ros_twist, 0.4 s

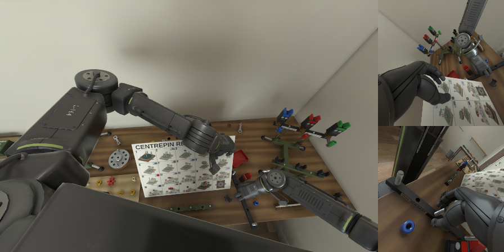R 296 -204 848, 0 1 -100, -43 90 1, 30, tips 13 18 105, 20 61 105, 6 61 105, -8 34 56, -18 33 50. L 357 -50 1104, 0 0 -100, -62 79 0, 30, tips 12 -18 105, 20 -60 105, 5 -61 105, -8 -34 55, -18 -33 50. Base. Head 13 54. Camera 124 16 1579, 57 14 -81, 23 -97 0

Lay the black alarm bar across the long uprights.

right_twist: {linear: {x: 0.000, y: 0.001, z: -0.017}, angular: {x: -0.02, y: 0.01, z: 0.00}}
right_gripper: {position: 0.030}
right_thumb: {thumb_x: 0.000, thumb_y: 0.000, thumb_z: 0.000}
right_index: {index_x: 0.000, index_y: 0.000, index_z: 0.000}
right_middle: {middle_x: 0.000, middle_y: 0.000, middle_z: 0.000}
right_ring: {ring_x: 0.000, ring_y: 0.000, ring_z: 0.000}
right_little: {little_x: 0.000, little_y: 0.000, little_z: 0.000}
left_twist: {linear: {x: 0.000, y: 0.000, z: 0.000}, angular: {x: 0.00, y: 0.00, z: 0.00}}
left_gripper: {position: 0.030}
left_thumb: {thumb_x: 0.000, thumb_y: 0.000, thumb_z: 0.000}
left_index: {index_x: 0.000, index_y: 0.000, index_z: 0.000}
left_middle: {middle_x: 0.000, middle_y: 0.000, middle_z: 0.000}
left_ring: {ring_x: 0.000, ring_y: 0.000, ring_z: 0.000}
left_little: {little_x: 0.000, little_y: 0.000, little_z: 0.000}
cmd_vel: {linear: {x: 0.000, y: 0.000}, angular: {z: 0.000}}
head: {pan: 0.00, tilt: 0.00}
